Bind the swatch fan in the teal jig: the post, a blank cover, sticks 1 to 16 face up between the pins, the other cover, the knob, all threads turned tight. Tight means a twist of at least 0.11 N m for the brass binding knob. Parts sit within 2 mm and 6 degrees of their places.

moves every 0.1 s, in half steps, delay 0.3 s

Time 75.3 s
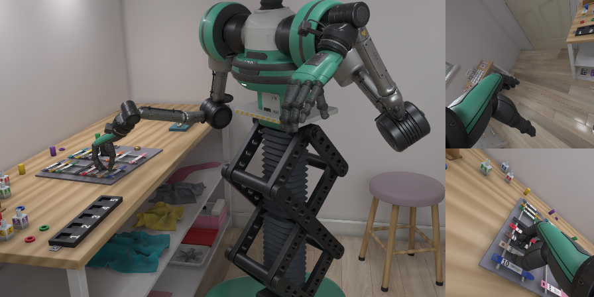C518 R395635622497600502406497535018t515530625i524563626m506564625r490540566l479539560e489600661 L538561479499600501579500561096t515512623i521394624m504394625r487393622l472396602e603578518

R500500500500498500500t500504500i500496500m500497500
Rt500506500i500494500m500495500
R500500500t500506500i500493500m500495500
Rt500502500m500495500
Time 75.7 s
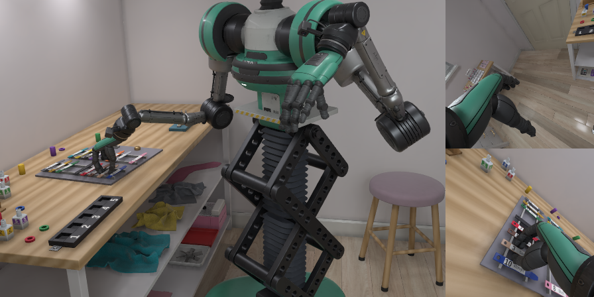C518 R395637622497600501406497535018t515530625i524563626m506564625r490540566l479539560e490600661 L538561479499600501579500561096t515512623i521394624m504394625r487393622l472396602e603578518

R500500500500502500500t500506498i499496499m500498499
Rt501513495i499494497m499496497r500500498l500501498
Rt502520492i498492496m499494496r500500497l501500497
R500498500m499493496l501500497
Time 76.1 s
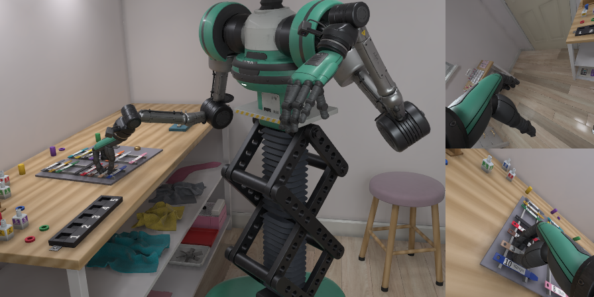C518 R395637622497600501406497534011t515533626i524558627m507559626r490540566l479539560e490600661 L538561479499600501579500561096t515512623i521394624m504394625r487393622l472396602e603578518

R500488500t502518494i498491497m500492497r500500497l501500497
R500474502i498490497r500500497
R503452512l500500498e493496513
R504436526r500500497l500500498
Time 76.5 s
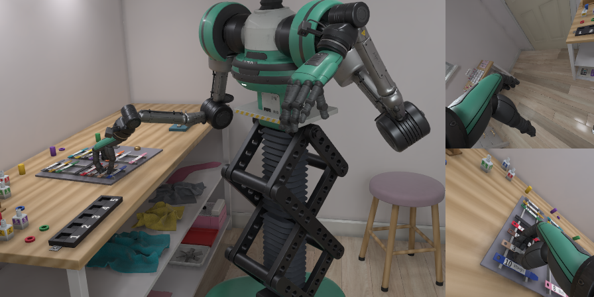C518 R395637622497600502406497535009t515535624i523559626m506560625r490540563l479539557e490600661 L538561479499600501579500561096t515512623i521394624m504394625r487393622l472396602e603578518

R511434553
R517442579i499490496r500501497l500501498
R518452595500498500500
R519460601
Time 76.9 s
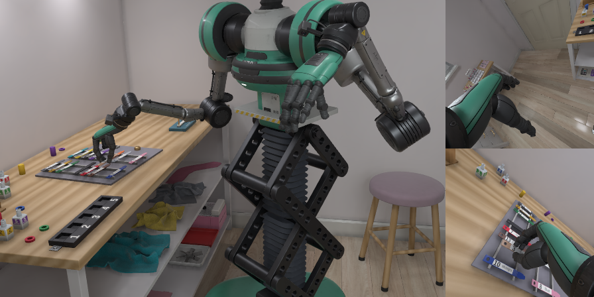C518 R396626626497600501406497535009t515535624i523559626m506560625r490540560l479539554e489600663 L538561478499600501579500561096t515512623i521394624m504394625r487393622l472396602e603578518

R521470603r499501499l500501499
R521478605
R521488607500498500500
R523496606r500501499l500501499
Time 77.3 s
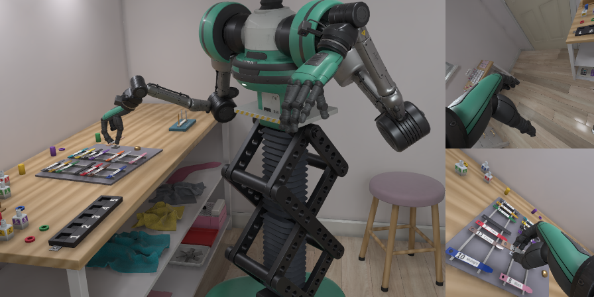C518 R400616646497600501406497534009t515535624i524558626m507560625r490541558l479540552e495597674 L538561479499600501579500561096t515512623i521394624m504394625r487393622l472396602e603578518

R527498606
R531500606502498500500e557470533
R535500605
R535500605e556458539
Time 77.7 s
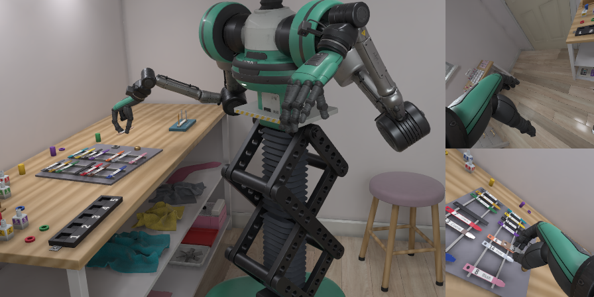C518 R405614669497600501406497533009t515535624i524558626m507560625r490542557l478542551e506593682 L538561479499600501579500561096t515512623i521394624m504394625r487393622l472396602e603578518

R537500603500500500500e554448546
R537500603500498500500e549452536
R539500603
R541500603500498500500
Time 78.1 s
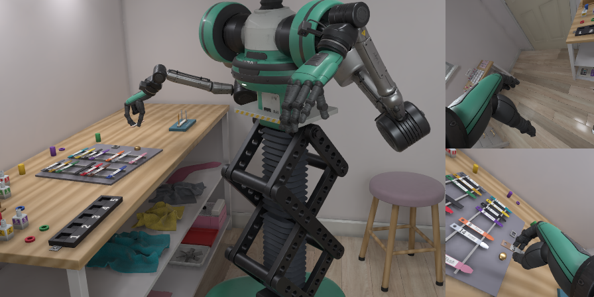C518 R412614691497600502405497532009t515535624i524558626m507560625r490542556l478542551e518586689 L538561479499600501579500561096t515512623i521394624m504394625r487393622l472396602e603578518

R541500603e528478504
R541500603e522482502
R541500601e517478509
R541500601500498500500e513476513
